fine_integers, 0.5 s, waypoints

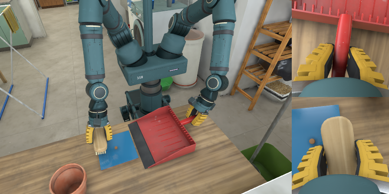R 526 -405 890, 37 -19 -91, 0 -98 21, 47. L 552 6 865, 1 -44 -90, -100 -1 0, 19. Camera 1017 -360 1466, -73 24 -64, 34 94 -4
52621,-40454,88968,28806,542,5581,4720,55249,593,86523,19800,-19629,4590,1858

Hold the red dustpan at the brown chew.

52690,-40000,88557,28804,541,5582,3711,54752,203,86512,19753,-19627,4604,652
